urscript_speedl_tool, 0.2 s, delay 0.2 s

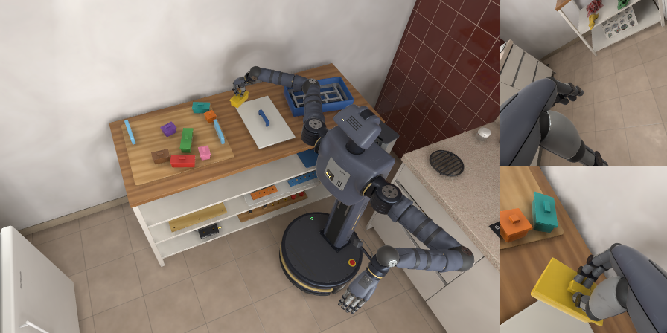R -48 1425 1636, 0 100 0, -81 0 59, 10, tips 14 35 123, 24 60 125, 6 61 125, -10 43 56, -22 42 51. L 391 1330 429, 0 100 0, 73 0 69, 96, tips 15 12 123, 21 -106 124, 4 -106 125, -13 -107 122, -28 -104 102. Base. Camera 1572, 1 79 61, 100 -1 0

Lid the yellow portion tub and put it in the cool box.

speedl(in_tool([-0.002, -0.002, -0.001, 0.00, 0.00, 0.00]), a=5) # right
rq_move(255) # right
set_thumb([0.000, 0.000, 0.000]) # right
set_index([0.000, 0.000, 0.000]) # right
set_middle([0.000, 0.000, 0.000]) # right
set_ring([0.000, 0.000, 0.000]) # right
set_little([0.000, 0.000, 0.000]) # right
speedl(in_tool([0.005, -0.003, -0.001, 0.00, 0.00, 0.00]), a=5) # left
rq_move(0) # left
set_thumb([0.000, 0.000, 0.000]) # left
set_index([0.000, 0.000, 0.000]) # left
set_middle([0.000, 0.000, 0.000]) # left
set_ring([0.000, 0.000, 0.000]) # left
set_little([0.000, 0.000, 0.000]) # left
set_base([0.003, 0.000, -0.56])
